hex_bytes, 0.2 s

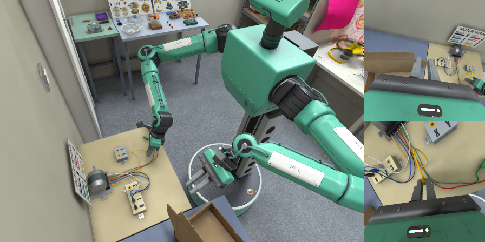R -112 942 610, -33 91 -25, -8 24 97, 10. L 68 652 304, -69 64 -33, -44 -1 90, 17. Base. Camera 1034, 4 75 66, 100 -5 0

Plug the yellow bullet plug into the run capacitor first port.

8B68ED81782A93F6B5FFF800800800800800800D89800800800
